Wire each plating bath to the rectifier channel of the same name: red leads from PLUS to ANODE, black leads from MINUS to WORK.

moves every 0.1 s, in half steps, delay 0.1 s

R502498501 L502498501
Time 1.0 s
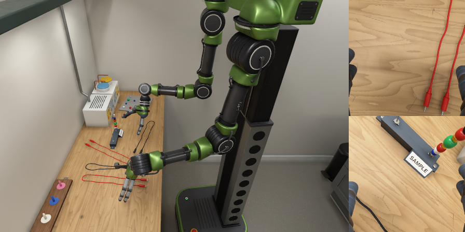C535 R438717535441578482434465566126t500425646i512574647m488574647e546658549 L449717421461592496494501600126t500575645i512426647m488426647e553657436

R503494497506494496500 L511488494499498502500
R503484493518486490500 L527472488497496501500
R507470485530472483500 L550450477495492502500
R511456476543460478500 L570430468493490501500
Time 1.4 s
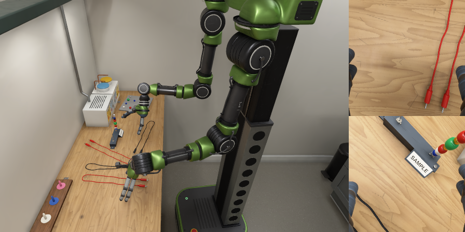C535 R439715534445582484428463558126t500425646i512574647m488574647e543658549 L453713419461592495492502600126t500575645i512426647m488426647e556657437

R515444472548448482500 L584414461495488502500
R518438466548438496500 L591406456496486500500
R520436465543432511500 L593404455496484498500
R522438466538428522500 L593404455497484497500
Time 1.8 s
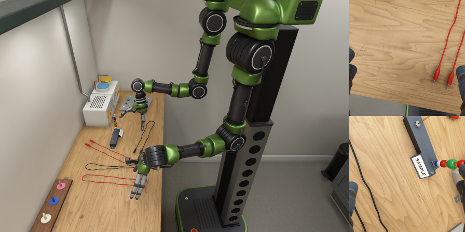C535 R441706529453588491413456521126t500425646i512574647m488574647e538657548 L466699412461591489484505599126t500575645i512426647m488426647e567658441

R522442471536426527500 L593404455496484498500
R521444472534424527500 L593402455496484498500
R519448473535422525500 L593402455493484501500
R516450474537422519500 L592404456489484504500
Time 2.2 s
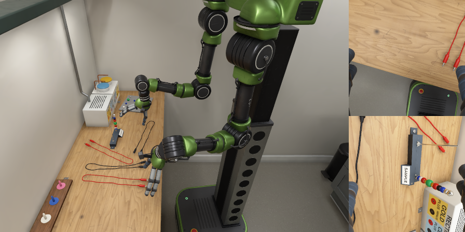C535 R444697524446583487419444480126t500425646i512574647m488574647e542658548 L480685405462591485476507597126t500575645i512426647m488426647e572657445

R514450474541422516500 L590406457486484507500
R514450474543424513500 L589408459483484508500
R516448474543424511500 L578420463484486510500
R517446473545424507500 L563436472487490509500
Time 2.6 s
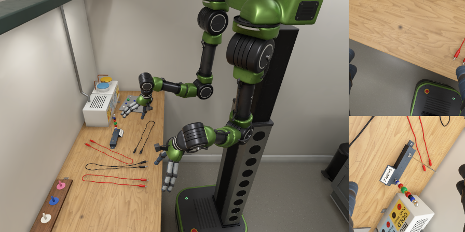C535 R446689520445582481444448436126t500425646i512574647m488574647e544658548 L494669398460588474467513594126t500575645i512426647m488426647e576657450

R518442471547424504500 L541458482490494507500
R518438466548424502500 L522478490494496504500
R519432463545424498500
R520426461543426498500
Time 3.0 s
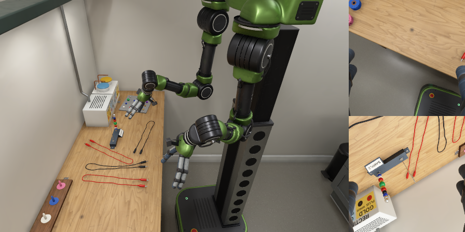C535 R449680514452586481480468407126t500425646i512574647m488574647e543658547 L501663395458585468463516592126t500575645i512426647m488426647e576656455

R520432465537436497500
R518444471528450497500
R513462482519466498500
R509480491
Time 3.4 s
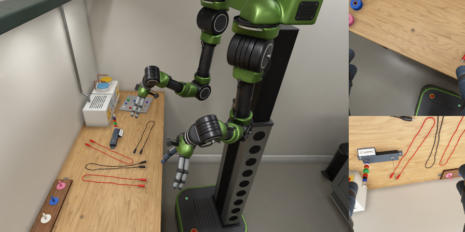C535 R452669509460590483514487402126t500425646i512574647m488574647e540657544 L501663394458585468463516591126t500575645i512426647m488426647e577656455

hold
hold
hold
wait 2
R504498502 L505498502
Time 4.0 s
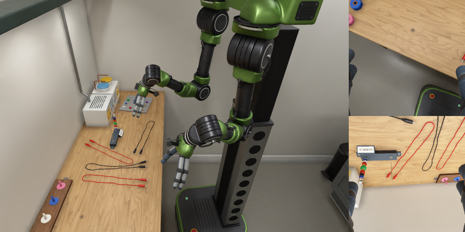C535 R452668508461591484519490402126t500425646i512574647m488574647e539657543 L501663394458585468463516591126t500575645i512426647m488426647e577656455

hold
R504498502
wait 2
R502500501
R502506501e500508500 L502506501e498508499
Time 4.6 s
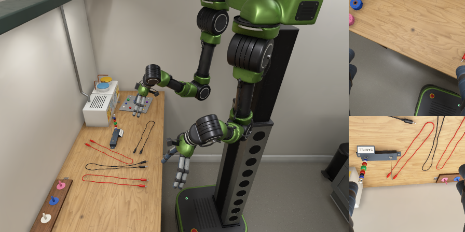C535 R452667508461591483519490402126t500425646i512574647m488574647e539657543 L501663395458585468463516591126t500575645i512426647m488426647e577656455

R504518502e500520500 L502518501e498520499
R504534502e500536500 L504534502e498538499
R504550502e502548501 L504550502e500548500
R502564501e503554503 L502562501e504554506
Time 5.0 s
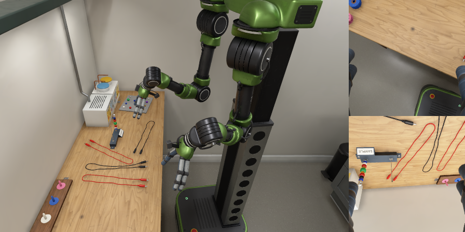C535 R453671508461591483519490402126t500425646i512574647m488574647e539660543 L501666395458585468463516591126t500575645i512426647m488426647e577658455

R502566501e505556504 L502564501e504554506
R502560501e504556502 L502560501e503554503
R504554502e502554501 L504556502e502554501
R504552502e500554500 L504554502e500554500
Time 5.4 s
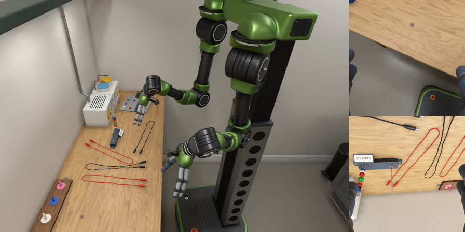C535 R452682508461591483519490402126t500425646i512574647m488574647e540669544 L501677395458585468463516591126t500575645i512426647m488426647e577667456

R502554501e500554500 L502554501e500554500
R502554501e500554500 L502552501e498554499
R502552501e498554499 L502552501e499554497
R502552501e500554500 L502552501e498554499
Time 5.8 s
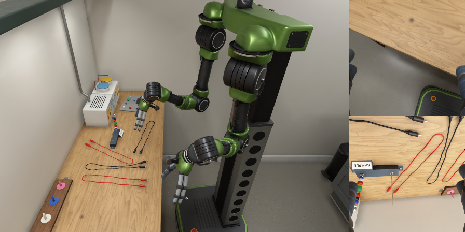C535 R453691508461591483519490402126t500425646i512574647m488574647e540678544 L501686395458585468463516591126t500575645i512426647m488426647e577676456

R502550501e500554500 L502552501e498554499
R502550501e500554500 L502550501e498554499
R502550501e498554499 L504550502e498554499
R502546501e496554498 L504544502e495556496
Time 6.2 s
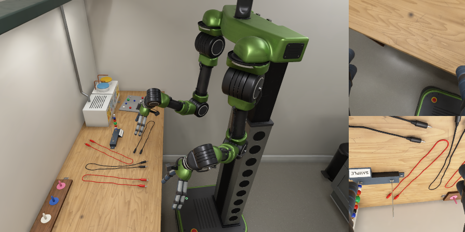C535 R453701508461591483519490402126t500425646i512574647m488574647e540689544 L501696394458585468463516591126t500575645i512426647m488426647e577687456

R502534501e495548496 L502534501e494550493
hold
hold
hold
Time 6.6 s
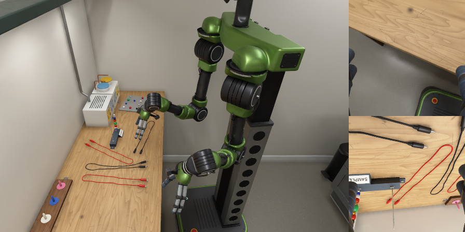C535 R452705508461591483519490402126t500425646i512574647m488574647e539695543 L501700394458585468463516591126t500575645i512426647m488426647e577694455

hold
hold
hold
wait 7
R503502499503494499500t500504500i500496500m500496500
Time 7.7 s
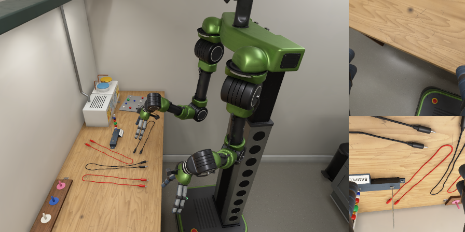C535 R453705508461591483519490402126t500425646i512574647m488574647e539695543 L501700394458585468463516591126t500575645i512426647m488426647e577693455

R503506497504490500500t500512500i500488500m500488500
R504508495505486498500
R505508494507484499500t500511499i500489499m500489499
R505508494507480499500t500511499i500490499m500490499
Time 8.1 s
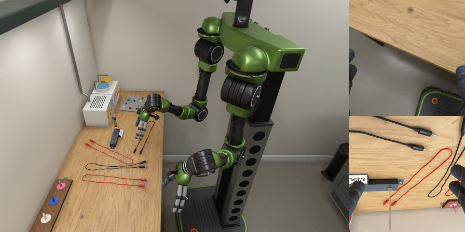C535 R453706507463592484525493403107t500437646i512561647m488561647e540695543 L501700394458585468463516591126t500575645i512426647m488426647e577693455

R506510492508476502500t500511500i500489500m500489500
R507514490509472504500t500512500i500488500m500488500
R508514488511470505500t500513498i500487498m500487498
R508514488510468507500t500512494i500488494m500488494
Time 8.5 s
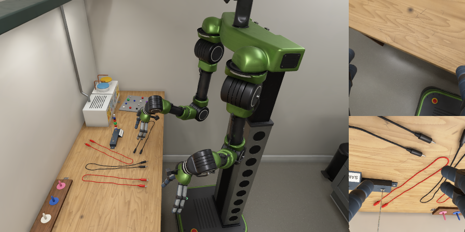C535 R453708506465592483537497407084t500449645i512550647m488550647e541695544 L501700394458585468463516591126t500575645i512426647m488426647e577693455

R508514488510468507500t500513489i500487489m500487489
R508516488510466507500t500513486i500487486m500487486
R508516486510466507500t500512489i500489489m500489489
R508516488510466507500t500511494i500490494m500490494
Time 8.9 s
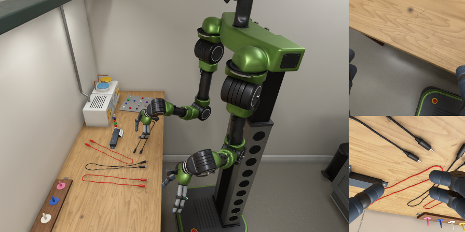C535 R454711503465592482554504416050t500465634i512533634m488533634e545695547 L501700394458585468463516591126t500575645i512426647m488426647e577693455

R508516488510468507500t500510498i500491498m500491498
R506516487510468507500t500506499i500495499m500495499
R508516486511468505500t500506500i500495500m500495500
R507516485512466503500t500503498i500498499m500498499
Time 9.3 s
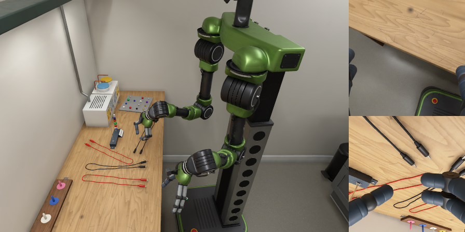C535 R455713501465592481568511428031t500476630i512524630m488524630e549695550 L501700394458585468463516591126t500575645i512426647m488426647e577693455

R508516488513466501500t500512494i500491497m500491497
R505514489514468498500t500504498i500497499m500497499
R505514489514468493500t500511495i500492497m500492497
R503512488513470491500t500495504i500502502m500502502
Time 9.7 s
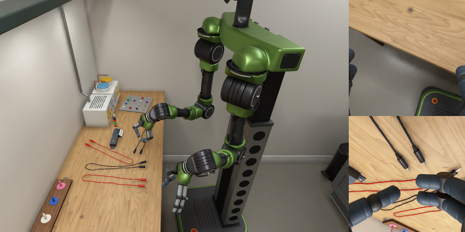C535 R456716499469593482581516443017t500484626i512518629m488518629e550695551 L501700394458585468463516591126t500575645i512426647m488426647e577693455

R505512489512470488500t500495503
R505512489511472485500
R505512489511472485500
R503510488509474484500
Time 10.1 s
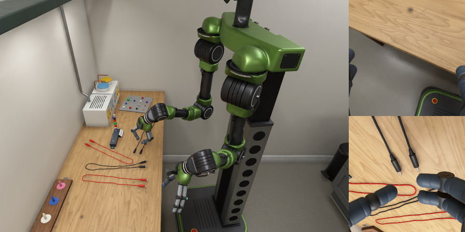C535 R457719497478596484590514459023t500480629i512520631m488520631e549695550 L501700394458585468463516591126t500575645i512426647m488426647e577693455

R502510490509474484500
R503508493507476485500
R503508493505478485500
R503506493503480488500
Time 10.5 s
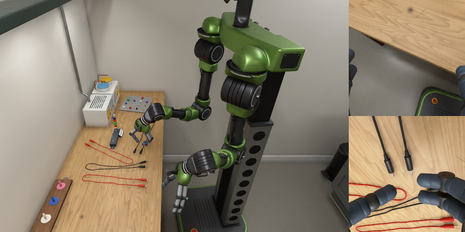C535 R457720495489599487596507473023t500479629i512520631m488520631e545695547 L501700394458585468463516591126t500575645i512426647m488426647e577693455

R502506495502484490500
R503504497502486492500
R503504497502490492500
hold
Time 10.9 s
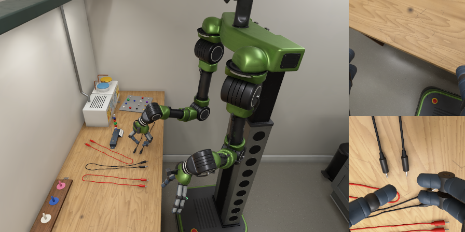C535 R458722494497599488599501483023t500479629i512520631m488520631e543695546 L501700394458585468463516591126t500575645i512426647m488426647e577693455

R503500499501496498500
hold
hold
hold
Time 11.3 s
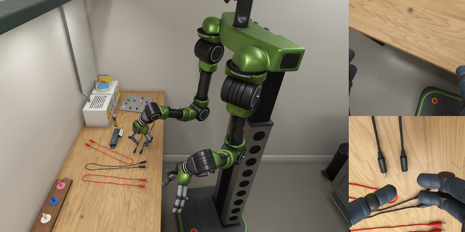C535 R458722494498599488599500485023t500479629i512520631m488520631e542695545 L501700394458585468463516591126t500575645i512426647m488426647e577693455

R502518505500502500500
R501536512
R501556516500504500500
R501562516
R500560513
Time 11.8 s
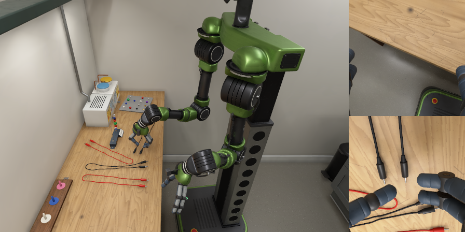C535 R458727495498599488599500484023t500479629i512520631m488520631e544695547 L501700394458585468463516591126t500575645i512426647m488426647e577693455

R500552509500502500500
R500544504
R502536501
R502524501
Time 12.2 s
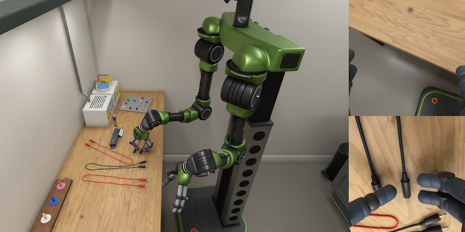C535 R458736497498599488598500482023t500479629i512520631m488520631e546695548 L501700394458585468463516591126t500575645i512426647m488426647e577693455

hold
R504508502t500499501
hold
hold
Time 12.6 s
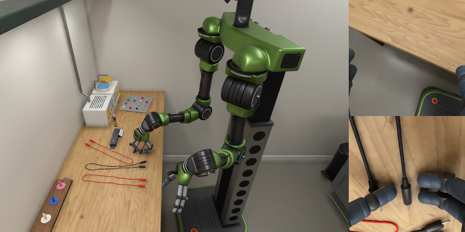C535 R457738497498599488598500482023t500480628i512520630m488520631e546695548 L501700394458585468463516591126t500575645i512426647m488426647e577693455

Rt500504501i500496501m500495500
hold
Ri500496501m500495500
Rt500504501i500496501m500495500
Rt500504501i500496501m500495500
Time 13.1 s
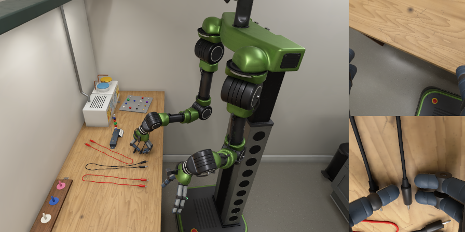C535 R457738497497599488598500482015t500483628i512516630m488515631e547695548 L501700394458585468463516591126t500575645i512426647m488426647e577693455

Ri500496501m500495500
Rt500504501i500496501m500495500
Rt500504501i500496501m500495500
Rt500498501i500496501m500500499
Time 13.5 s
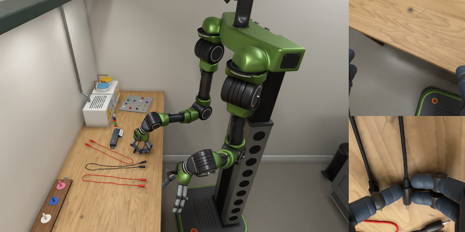C535 R457738497498599488598500482007t500487628i512512630m488511631e547695548 L501700394458585468463516591126t500575645i512426647m488426647e577693455

Rt500499500i500500501m500499499
Rt500509494i500494496m500491494
Rt500519486i500487492m500484490
Rt500524480i500482488m500479486
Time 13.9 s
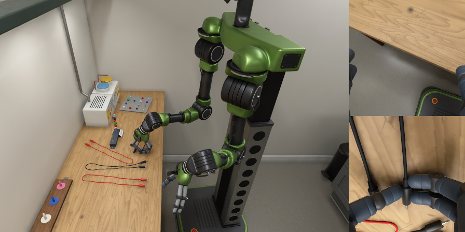C535 R458738497498599488598500482004t500488627i512509629m488509630e547695548 L501700394458585468463516591126t500575645i512426647m488426647e577694455

Rt500520484i500484490m500482488
R502500501t500518486
R502494501
R502486501m500481487
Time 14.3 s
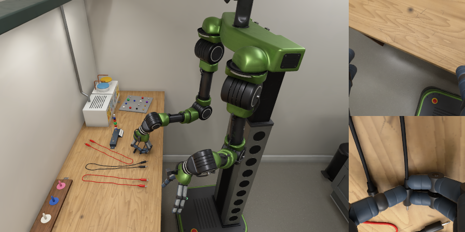C535 R458739497498599488598500482001t500491625i512509628m488509630e547695548 L501700394458585468463516591126t500575645i512426647m488426647e577694455

R502476501
R502468501t500519485i500483489m500480487
R502466501
R502472501
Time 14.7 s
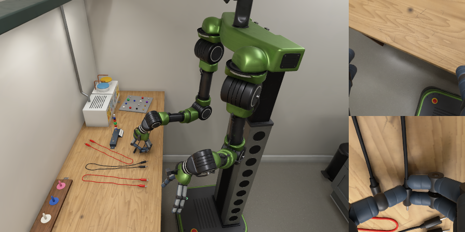C535 R458735497498599488598500482001t500491625i512509629m488509630e546695548 L501700394458585468463516591126t500575645i512426647m488426647e577694455

hold
R502492501
hold
hold
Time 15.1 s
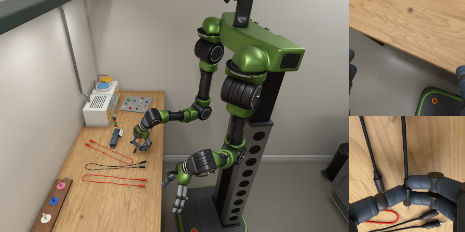C535 R458732497498599488598500482001t500491625i512509629m488509630e546695548 L501700394458585468463516591126t500575645i512426647m488426647e577693455

hold
R487490518500508504500
R474482537499518511500
R454470562501528518500
R441462581502536521500
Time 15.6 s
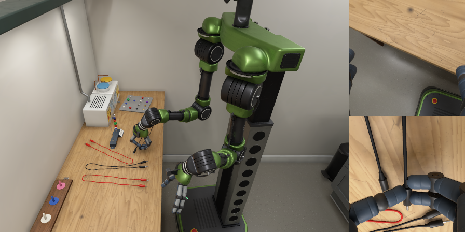C535 R455731500494599488597503477001t500491625i512509629m488509630e546695548 L501700394458585468463516591126t500575645i512426647m488426647e577693455

R431454594502542521500
R426452600501546518500
R423450601500546515500
R423452601498546514500
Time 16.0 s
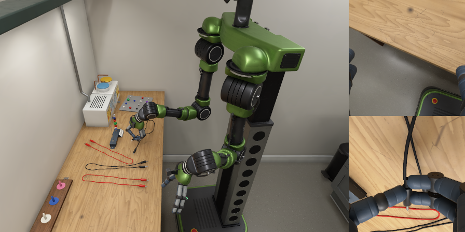C535 R445724513483598491590512458001t500491625i512509629m488509630e545695548 L501700394458585468463516591126t500575645i512426647m488426647e577693455

R425454602496546514500
R426456605495546515500
R427458607496544514500
R427460607497542512500
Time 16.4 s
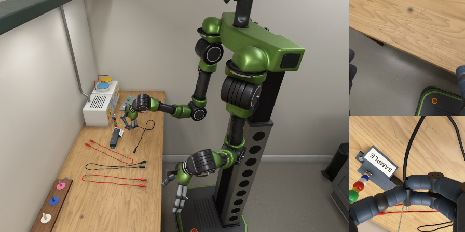C535 R432717530473596494575517436001t500491625i512509629m488509630e537695546 L501700394458585468463516591126t500575645i512426647m488426647e577693455

R428464610497542507500
R428466610497540507500
R431468613495540506500 L502500501
R436468616494540508500
